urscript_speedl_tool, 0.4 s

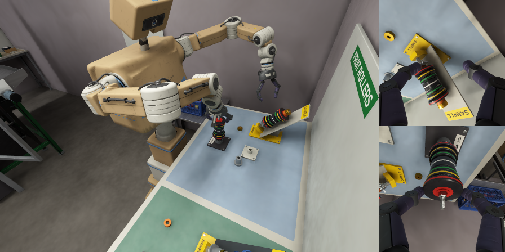R 87 540 663, 17 87 46, -94 0 34, 60, tips 0 -37 146, 0 40 147. L 376 540 822, 8 94 -33, 97 0 25, 70, tips 0 43 146, 0 -43 147. Base. Camera 704, -7 65 76, 99 11 0

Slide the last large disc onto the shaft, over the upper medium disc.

speedl(in_tool([-0.003, 0.001, -0.008, 0.00, 0.00, 0.00]), a=5) # right
rq_move(136) # right
set_thumb([0.000, -0.049, 0.010]) # right
set_index([0.000, 0.068, 0.014]) # right
speedl(in_tool([0.000, 0.000, 0.000, 0.00, 0.00, 0.00]), a=5) # left
rq_move(113) # left
set_thumb([0.000, 0.000, 0.000]) # left
set_index([0.000, 0.000, 0.000]) # left
set_base([0.000, 0.000, 0.000])
